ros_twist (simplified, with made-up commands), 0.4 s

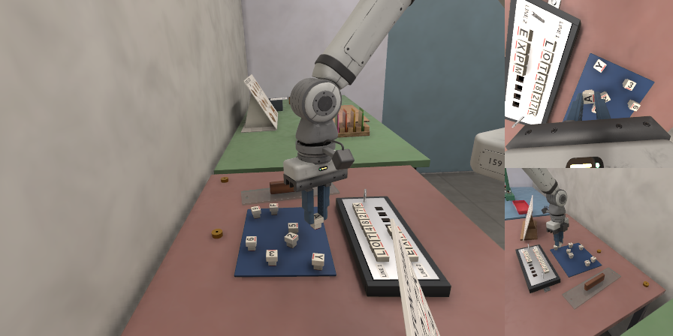R 639 -55 87, 1 0 -100, 100 7 1, 20. Base. Camera 894 394 397, -27 -89 -37, -94 32 -9

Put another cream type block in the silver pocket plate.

twist: {linear: {x: -0.100, y: 0.017, z: 0.032}, angular: {x: -0.02, y: 0.00, z: 1.65}}
gripper: {position: 0.000}
cmd_vel: {linear: {x: 0.000, y: 0.000}, angular: {z: 0.000}}
